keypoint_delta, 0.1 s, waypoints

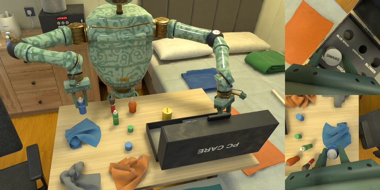R -287 646 803, 9 97 -24, -93 0 -37, 34. L 414 739 814, 17 96 -20, -74 -1 -67, 62. Base. Camera 811, 0 59 81, 100 0 0

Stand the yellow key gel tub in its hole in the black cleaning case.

R501500500495500498503500501 L492456502500501501500501501 B500500500
